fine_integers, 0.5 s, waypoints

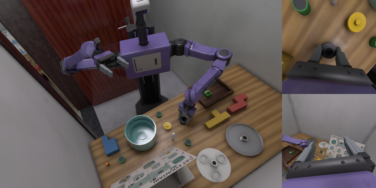R 421 -155 483, 75 64 -15, 65 -70 29, 94. L 514 157 27, 20 -22 -95, -73 -68 0, 45. Base. Camera 976 -56 983, -61 -3 -79, 14 98 -14
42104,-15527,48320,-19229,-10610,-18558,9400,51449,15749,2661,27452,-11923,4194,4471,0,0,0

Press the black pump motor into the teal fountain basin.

42126,-15522,48318,-19230,-10608,-18558,9400,53404,3342,14501,27465,-11913,4225,3519,-1,0,0
